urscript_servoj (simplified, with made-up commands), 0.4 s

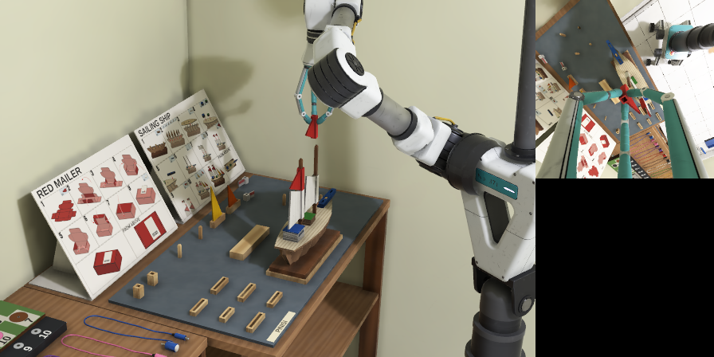R joints 127 -2 55 123 43 98 -15, 181 -525 375, 2 1 -100, 50 87 2, 11, tips 0 -12 198, 9 5 198, -12 7 199. Torso joints 308. Base. Camera 1389 1097 1118, -50 -76 -41, -84 55 1
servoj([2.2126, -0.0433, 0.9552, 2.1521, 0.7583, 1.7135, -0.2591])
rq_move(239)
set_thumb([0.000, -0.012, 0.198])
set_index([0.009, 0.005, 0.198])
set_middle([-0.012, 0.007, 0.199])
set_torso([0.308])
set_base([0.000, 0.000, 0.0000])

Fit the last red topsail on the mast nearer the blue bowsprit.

servoj([2.1980, -0.0775, 0.9408, 2.2149, 0.7655, 1.7038, -0.2579])
rq_move(255)
set_thumb([0.000, -0.001, 0.194])
set_index([-0.007, -0.001, 0.192])
set_middle([0.005, -0.004, 0.192])
set_base([0.000, 0.000, -0.0002])
